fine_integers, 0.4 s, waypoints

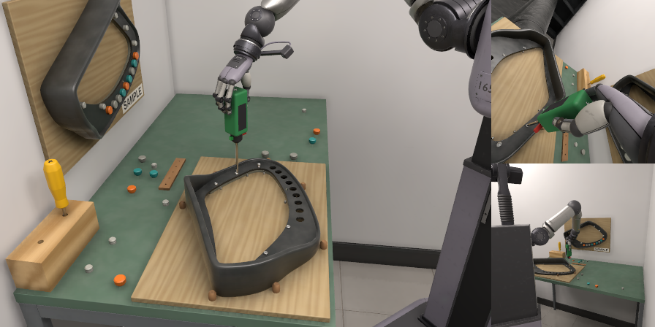R 443 -414 209, 4 -2 -100, 94 33 3, 36, tips 22 17 104, 17 66 105, 2 65 106, -11 57 101. Base. Camera 904 401 583, -45 -75 -49, -85 52 -1
44255,-41383,20882,17881,25322,142,3578,2230,1700,10435,1656,6568,10546,235,6507,10561,-1119,5706,10130,0,0,0

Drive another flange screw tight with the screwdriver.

44232,-41347,21142,17414,25643,161,2124,1583,3412,10044,1614,5136,10296,266,5818,10424,-1027,5777,10177,19,7,-2
